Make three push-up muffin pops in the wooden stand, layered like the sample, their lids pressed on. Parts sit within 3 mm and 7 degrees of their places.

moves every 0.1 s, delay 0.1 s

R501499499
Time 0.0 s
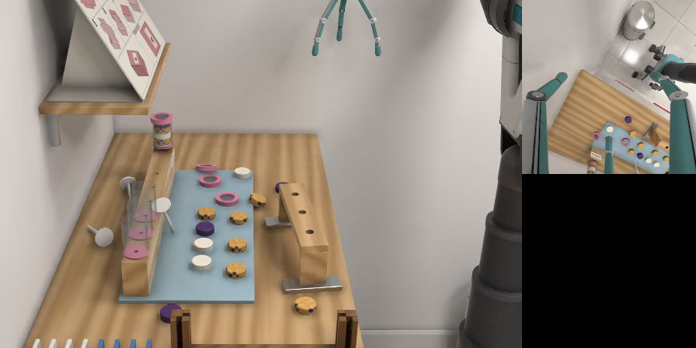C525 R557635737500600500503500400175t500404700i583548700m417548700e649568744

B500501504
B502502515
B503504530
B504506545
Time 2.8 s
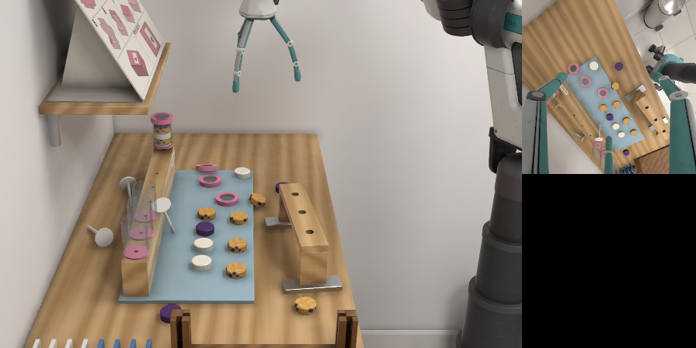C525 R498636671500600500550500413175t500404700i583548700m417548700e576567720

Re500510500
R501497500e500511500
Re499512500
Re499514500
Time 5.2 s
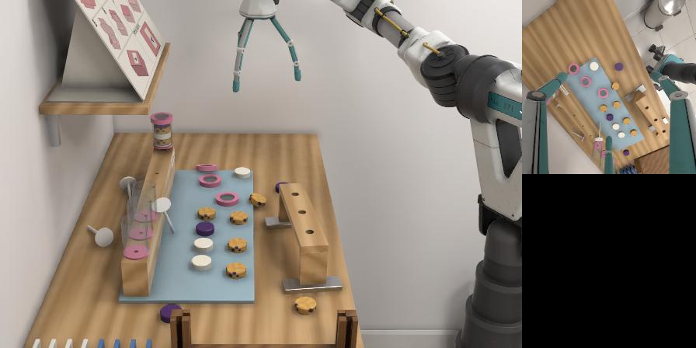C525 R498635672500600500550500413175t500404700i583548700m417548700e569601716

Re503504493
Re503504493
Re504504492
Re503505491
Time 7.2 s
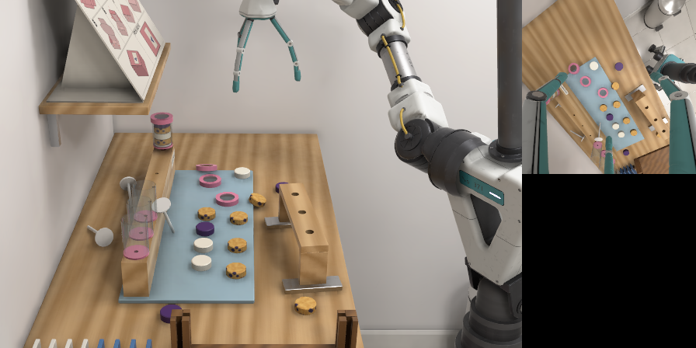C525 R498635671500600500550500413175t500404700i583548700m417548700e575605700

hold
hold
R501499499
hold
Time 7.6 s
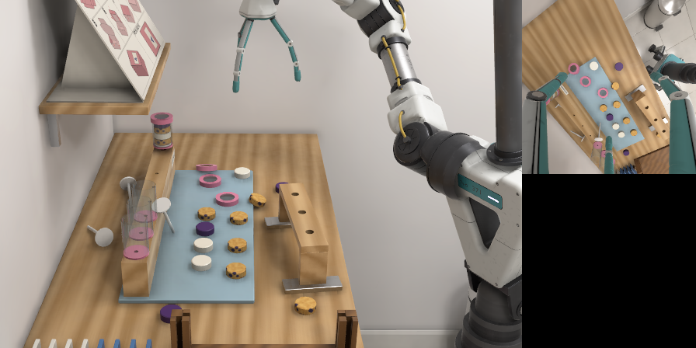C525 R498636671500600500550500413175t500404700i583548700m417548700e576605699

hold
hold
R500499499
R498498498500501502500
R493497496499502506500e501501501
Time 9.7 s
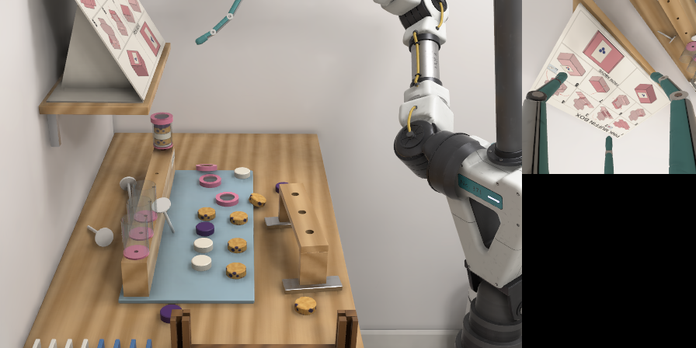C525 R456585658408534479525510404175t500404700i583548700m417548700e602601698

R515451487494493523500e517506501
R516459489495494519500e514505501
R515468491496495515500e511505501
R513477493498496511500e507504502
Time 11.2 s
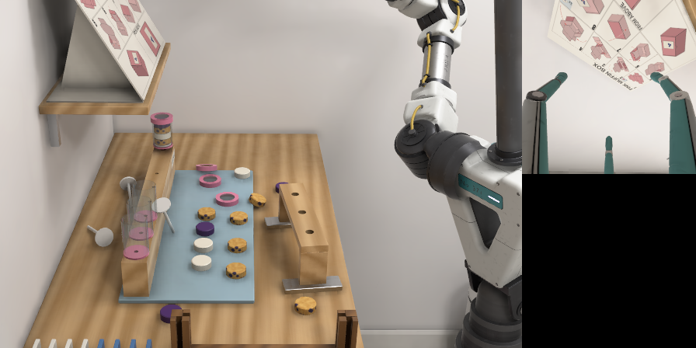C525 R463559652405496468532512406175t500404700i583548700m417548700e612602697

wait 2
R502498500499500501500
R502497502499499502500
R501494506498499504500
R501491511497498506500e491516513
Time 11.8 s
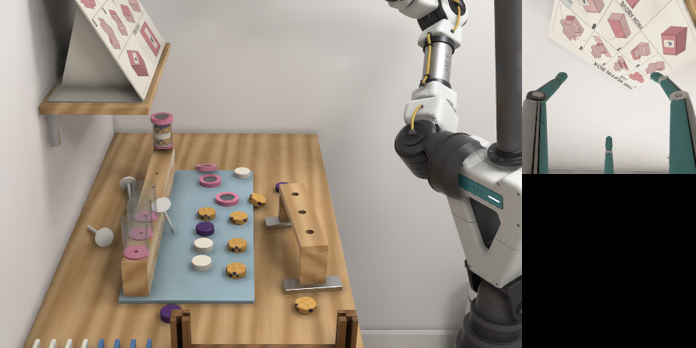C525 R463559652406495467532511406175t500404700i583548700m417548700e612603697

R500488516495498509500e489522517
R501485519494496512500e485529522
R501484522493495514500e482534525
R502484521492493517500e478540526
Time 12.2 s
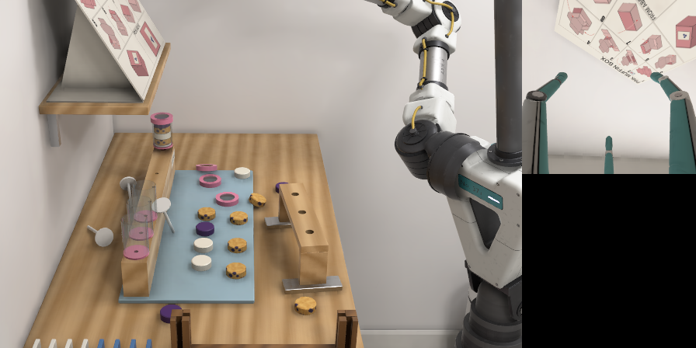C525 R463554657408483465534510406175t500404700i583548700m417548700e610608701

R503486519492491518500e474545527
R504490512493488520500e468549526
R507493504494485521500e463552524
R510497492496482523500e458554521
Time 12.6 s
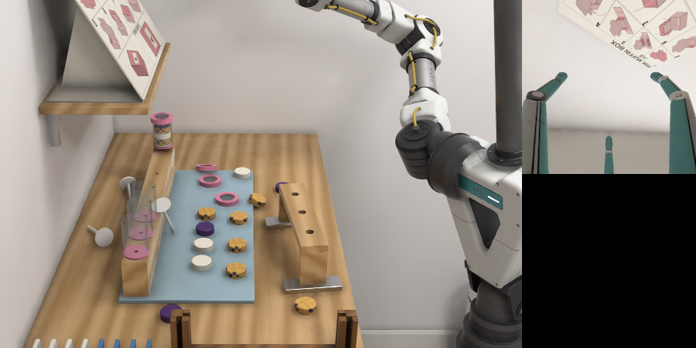C525 R464548663418462458542509410175t500404700i583548700m417548700e602622710

R513503477498479523500e452553516
R517509461501476523500e447552511
R523515445505473523500e442549505
R529522429509470523500e439544499
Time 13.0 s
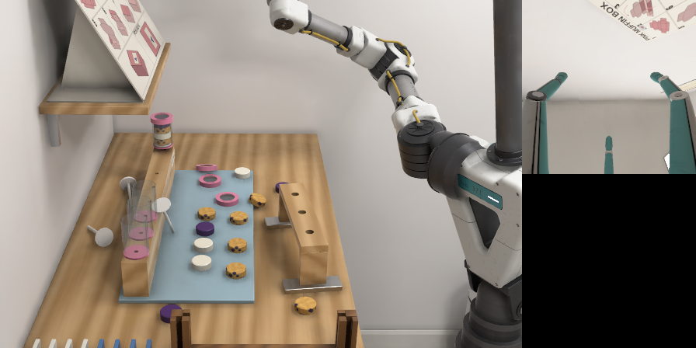C525 R470549655443442442559521422175t500404700i583548700m417548700e587640716

R537530414513468523500e435537492
R544539403518466522500e431531485
R552549396523465522500e430523479
R557559394528465521500e430515474
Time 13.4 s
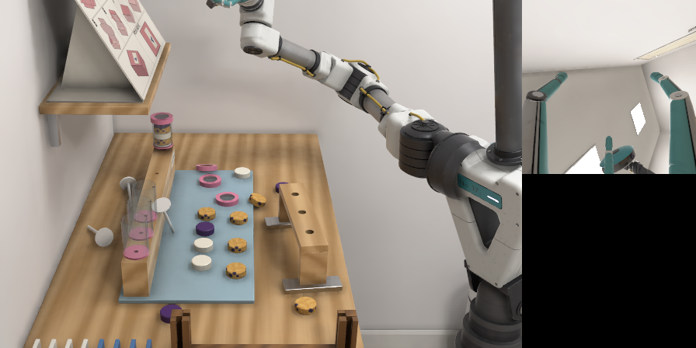C525 R484559625484443419573548452175t500404700i583548700m417548700e566654714

R562569399532464518500e436505471
R563575412536465512500e445498470
R560579429539468507500e452493471
R554580445542473504500e458491471
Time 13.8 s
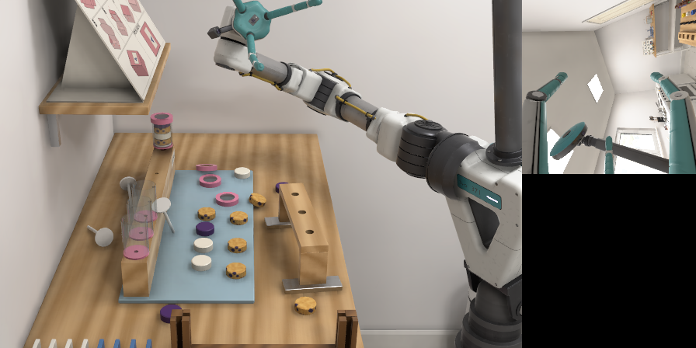C525 R507584592528476407572569504175t500404700i583548700m417548700e544657706

R546580458544478504500
R537578469544483505500
R528573479544488505500
R520566489541492506500
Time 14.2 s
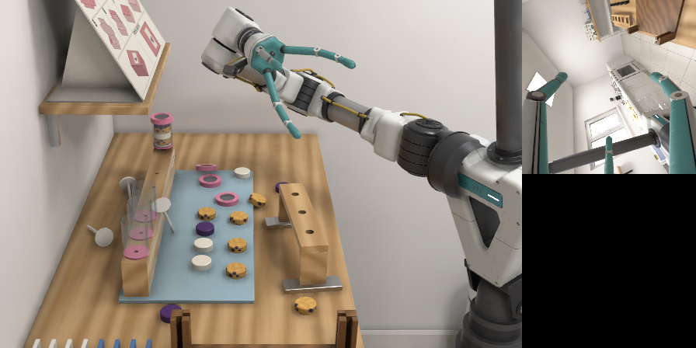C525 R523615578551522417562558553175t500404700i583548700m417548700e531654696

R513557496538495506500
R507548502534498506500
R503539504529500506500
R501530506524501505500
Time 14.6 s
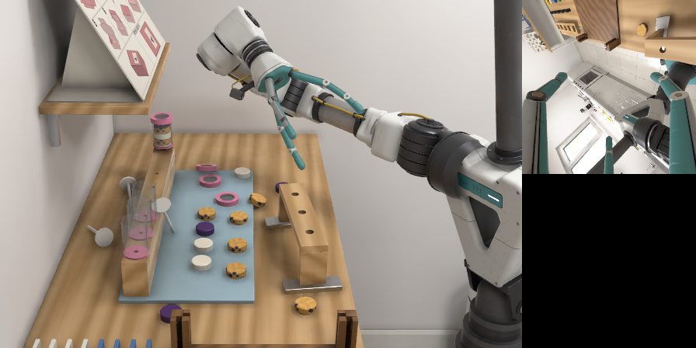C525 R527636578553557437556533576175t500404700i583548700m417548700e521651687

R501521506518501505500
R500513504512501503500
R500506502507501502500
hold
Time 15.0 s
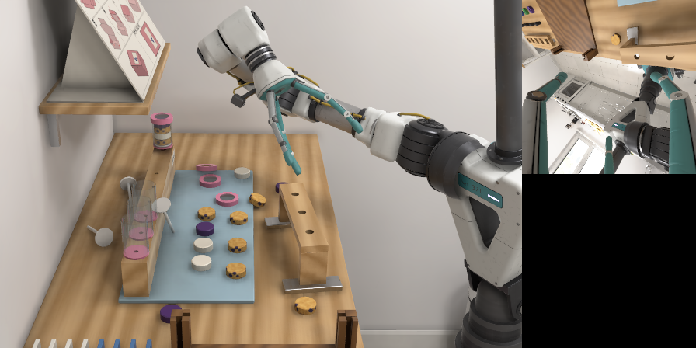C525 R527645581549571449556519581175t500404700i583548700m417548700e518649682

R502499500
hold
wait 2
R499499500500501501500t500504500i497498500m503498500
R497500501500502501500t500509500i492495500m508495500
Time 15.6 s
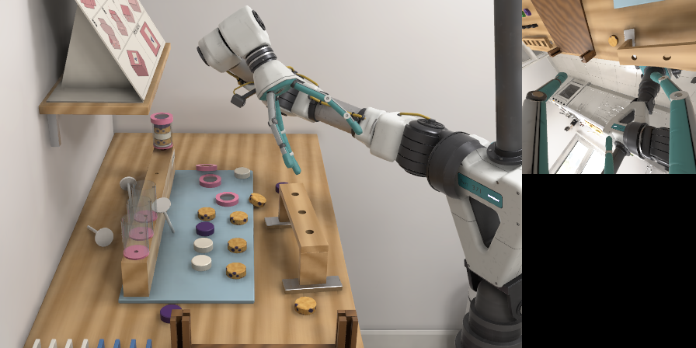C525 R527645581549572450556518581175t500404700i583548700m417548700e517648681

R492500503501504502500t500512500i490494500m510494500
R488501505501506502500t500511500i490495500m510495500
R485502506501508503500t500511500i490495500m510495500
R484503506501508503500t500511500i490495500m510495500
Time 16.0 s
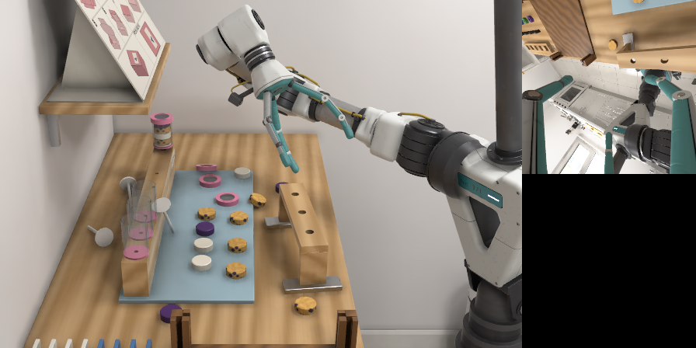C525 R524646582546573449559518579154t500417700i572542700m428542700e518649682

R484503506502509503500t500511500i491494500m509494500
R484502505502509503500t500511500i491494500m509494500
R484502506502509503500t500511500i491494500m510494500
R484502506502509503500t500511500i490495500m510495500
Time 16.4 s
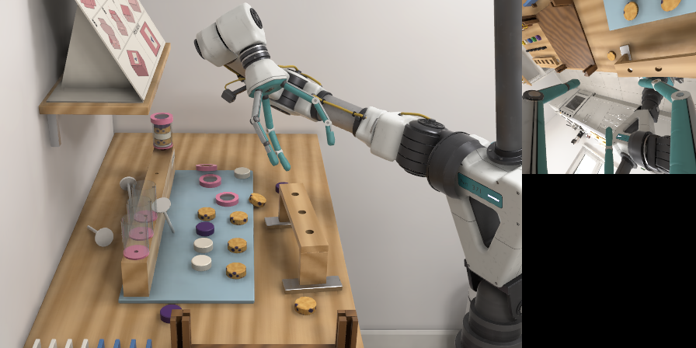C525 R517647584538575446566519573126t500431700i560535700m440535700e520649685

R484502507502508504500t500511500i490495500m510495500
R485502506502508504500t500511500i490494500m510494500
R485502506502509504500t500511500i490494500m510494500
R485503506502509504500t500512500i490494500m510494500
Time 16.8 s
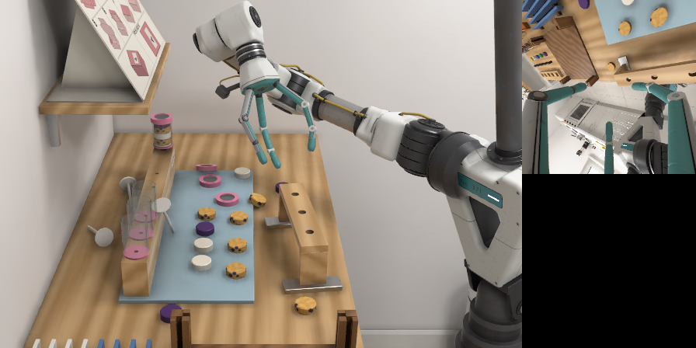C525 R511649586530578445572520567097t500446700i548528700m452528700e521649686

R484502507502509504500t500512500i490494500m510494500
R484502507502509504500t500512500i490494500m510494500
R484502507502510504500t500512500i489494500m511494500
R485502506502510504500t500512500i489494500m511494500
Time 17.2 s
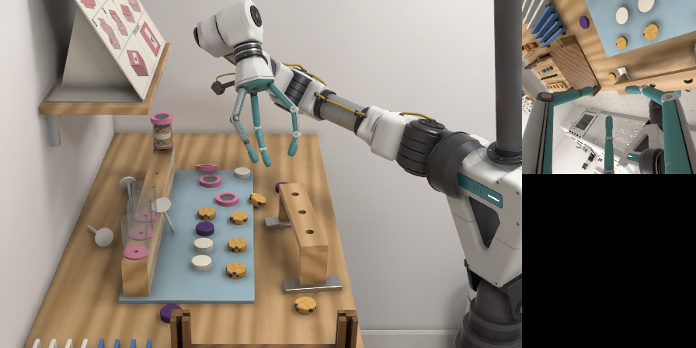C525 R504650588521580444577522559067t500461700i535520700m465520700e523649688

R485502506502509504500t500513500i489494500m511494500
R485502506502509504500t500513500i489494500m511493500
R484502506501509504500t500506500i489494500m510494500
R484503507501510504500t500506500i495497500m505497500
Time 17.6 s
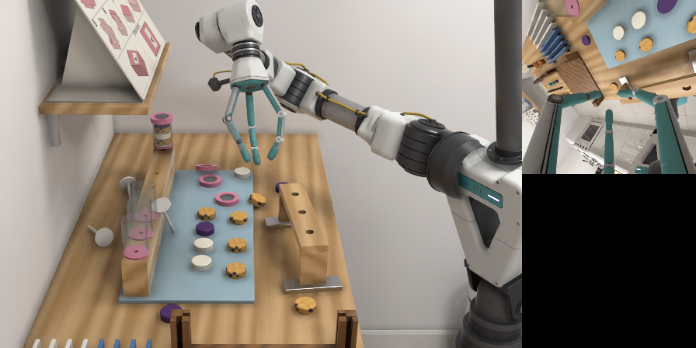C525 R498651590511582444583524551036t500478700i522513700m479513700e524649690

R485502507501510504500t500502499i499499499m502499499
R485502506502510504500t500510497i491494496m510494496
R485502505502509504500t500501500i498499500m502499500
R484502505502509504500
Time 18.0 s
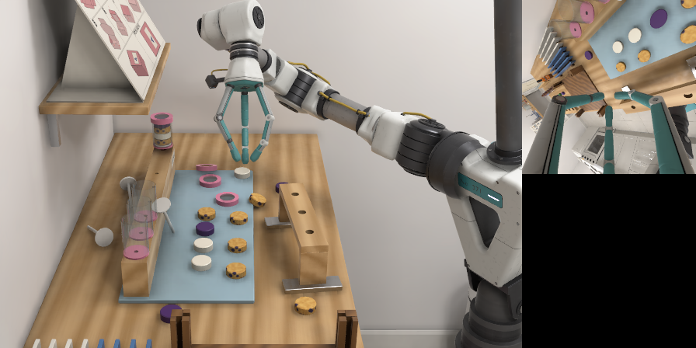C525 R492653593501583444587527542020t500484699i515509699m486508699e526650691

R484502506501509504500
R484502506501510504500
R485502506501510504500
R485502506501509505500
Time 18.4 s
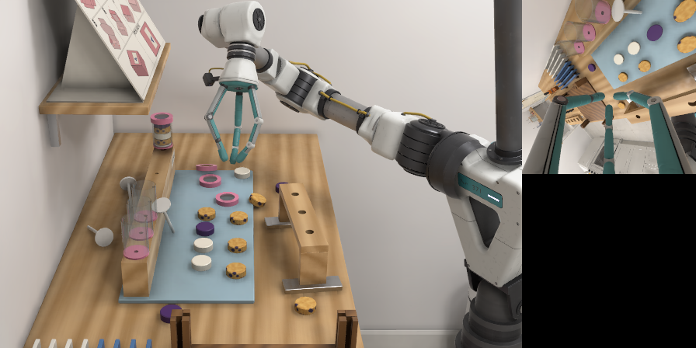C525 R485654595492584446589530533020t500484700i514508700m486508700e527650692

R484502505501509505500
R484501505501509505500
R484502505501509504500
R484502505501509504500
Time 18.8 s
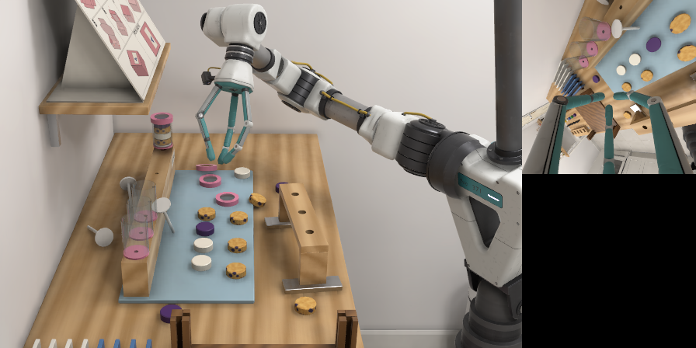C525 R479655597482583448591535523020t500484700i514508700m486508700e528650693

R484502505500509504500
R484502505500509505500
R484502505500509505500
R484502505500509505500
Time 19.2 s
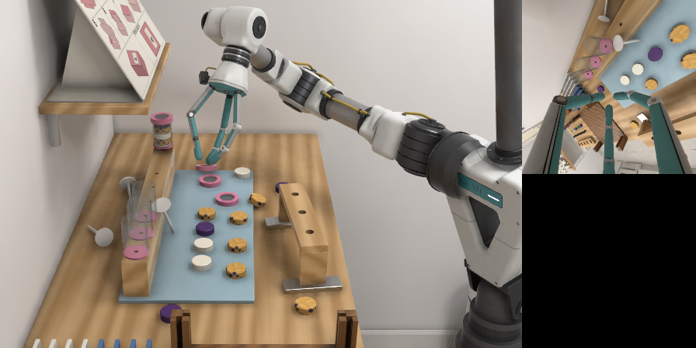C525 R472656599473583451591539514020t500484700i514508700m486508700e529651694

R484502504500508504500
R484502504499508504500
R484503504499508504500
R484503503499508505500
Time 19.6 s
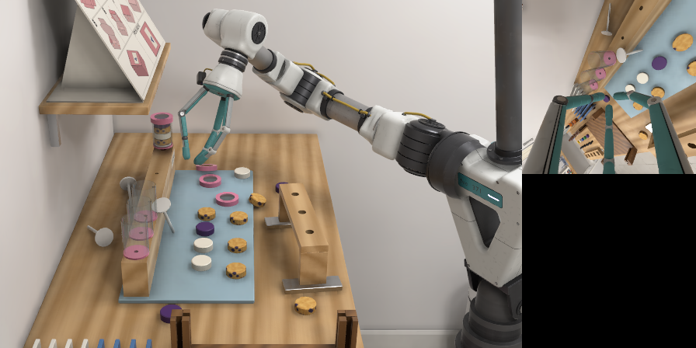C525 R466657601465581453590543506020t500484700i514508700m486508700e530651695

R484503503499508505500
R483502503499508505500
R483503504499508504500
R483503503499507504500
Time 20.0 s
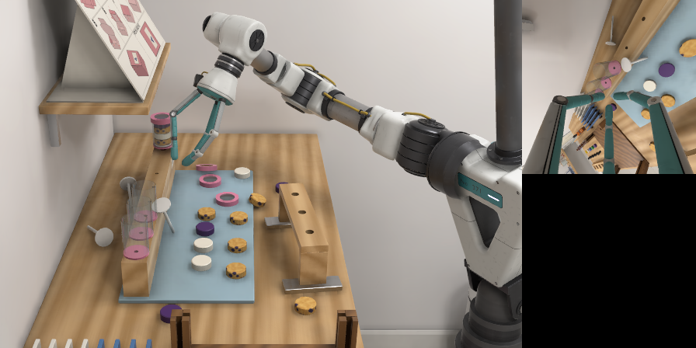C525 R459659603456578456588548496020t500484700i514508700m486508700e530652696

R483504503498507504500
R484503502498507504500
R489502502
hold
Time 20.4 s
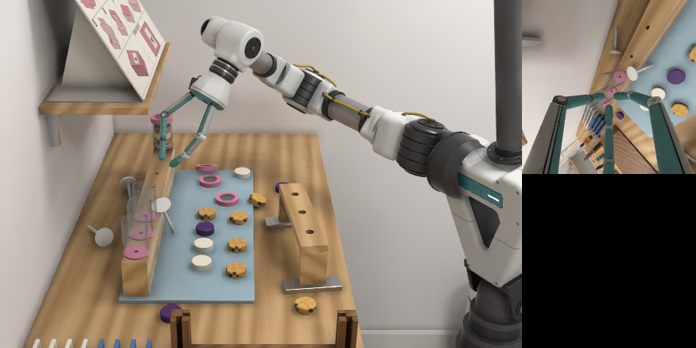C525 R453660604450576459585551489020t500484700i514508700m486508700e531652696

R500499500500501501500
hold
hold
hold
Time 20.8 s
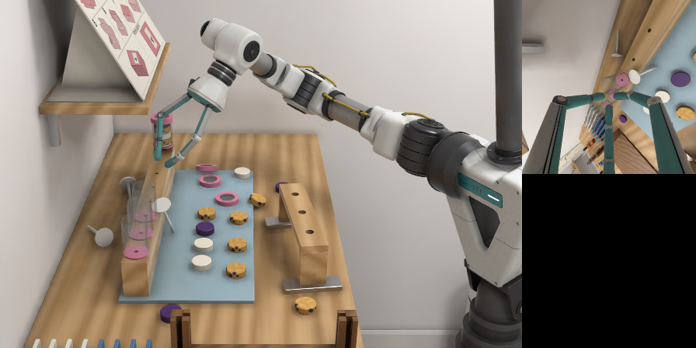C525 R450660605447575460584552486020t500484700i514508700m486508700e531653696

R489502501498504503500
R476507503497508506500
R466511504495511508500
R462513504494512508500
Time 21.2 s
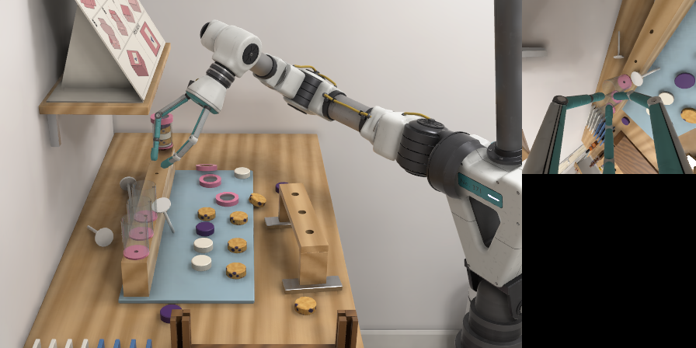C525 R447661605443572461582554482020t500484700i514508700m486508700e531653697

R462514504492511508500
R462516504492510507500
R462518504491509507500
R463520503491508506500
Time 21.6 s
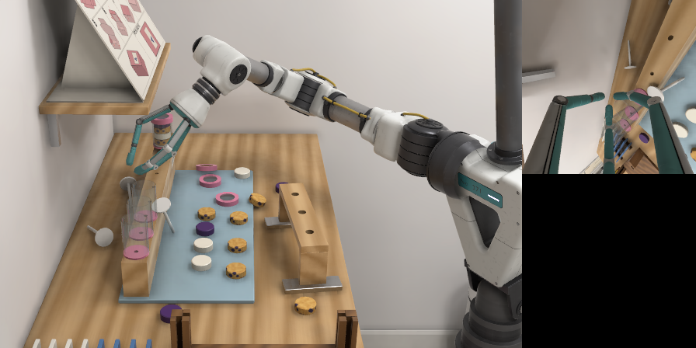C525 R433666607433564463574559467020t500484700i514508700m486508700e532655697

R464522503490506504500
R465524503490505503500
R467526503490503501500
R468528504489501499500
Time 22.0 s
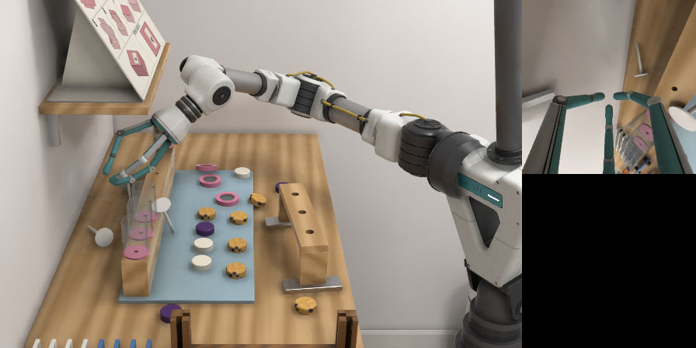C525 R419673608427557462568558455020t500484700i514508700m486508700e532656697

R471531506489499495500e493503496
R473535508489497490500
R476538513490494481500
R479542517490490473500
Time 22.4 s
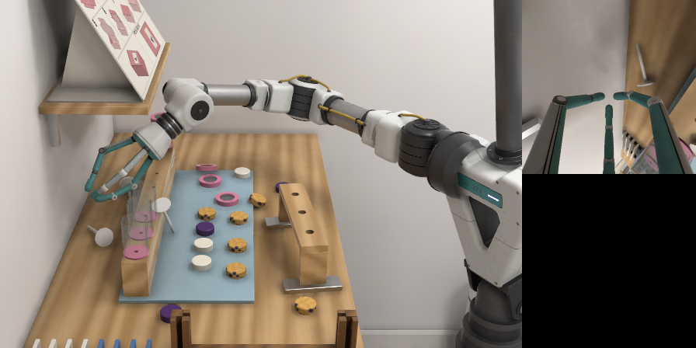C525 R409684609430556455571548449020t500484700i514508700m486508700e530658696

R485538520492488468500
R493530519494488467500
R500520516497489469500
R504514513499490472500
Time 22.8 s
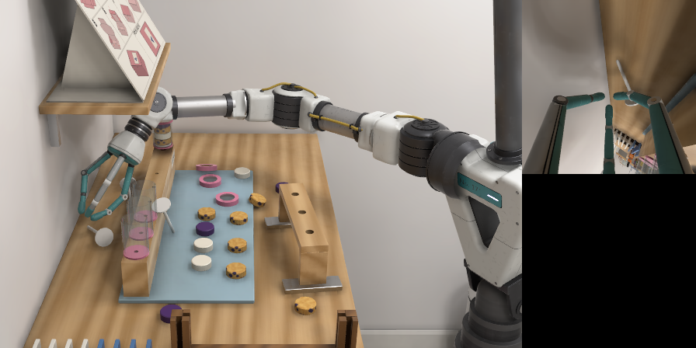C525 R404699615458570443588516455020t500484700i514508700m486508700e520660686

R505508510500493479500
R505504506501496485500
R505501504501498492500
hold
